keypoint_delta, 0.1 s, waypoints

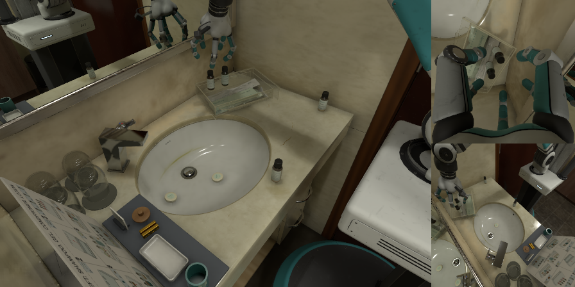R -28 408 906, -17 96 22, -2 -23 97, 89, tips 0 -59 147, 48 -16 147, 29 40 147, -30 41 147, -48 -15 147. Base. Camera 1416, -2 68 74, 100 4 0

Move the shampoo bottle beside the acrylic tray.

R491500509497496520498504482t500509500i489503500m493490500r507490500l511504500 B500500500
